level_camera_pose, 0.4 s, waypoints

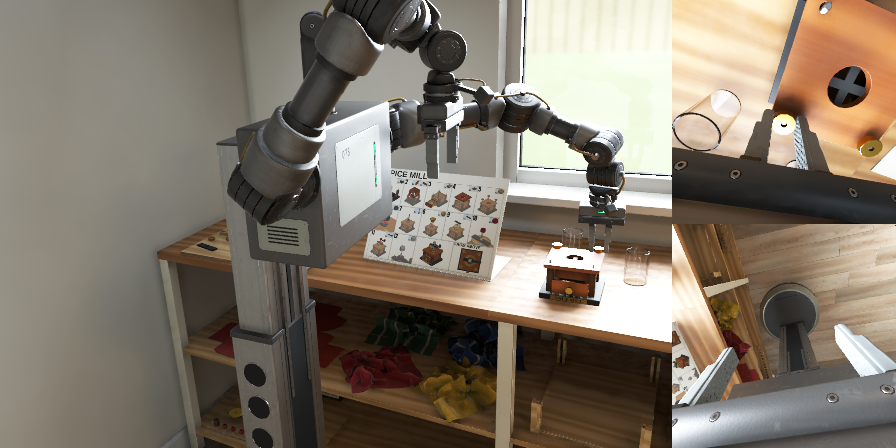R 185 287 1145, 0 100 0, -45 0 -90, 110. L 665 643 1546, 0 100 0, -92 0 38, 24. Base. Camera 755, -2 33 95, 100 6 0
R546572536500600500455500410110 L666661636500600500408500538024 B500500500

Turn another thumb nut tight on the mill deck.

L666660636500600500408500538039
